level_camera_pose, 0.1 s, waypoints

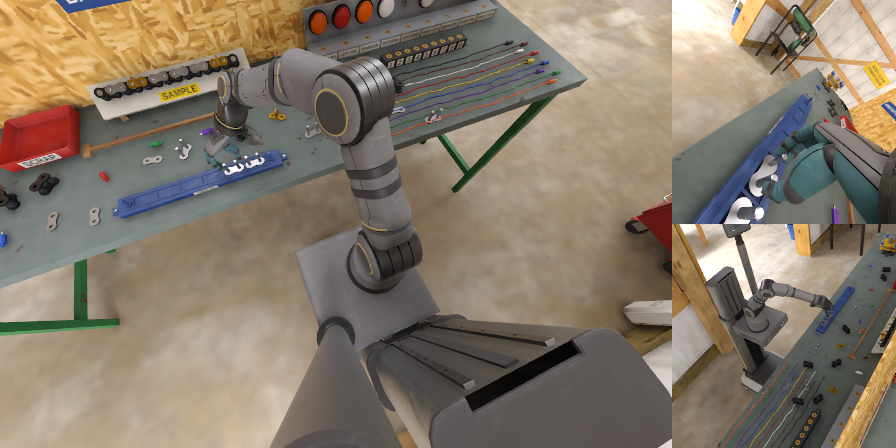R -300 529 390, -1 100 6, -92 2 -40, 33, tips 12 16 105, 20 61 105, 5 61 105. Base. Camera 579, 0 93 36, 100 0 0
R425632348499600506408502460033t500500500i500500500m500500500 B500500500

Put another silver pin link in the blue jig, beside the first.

R425632347499600506408502460018t500502500i500499500m500499500
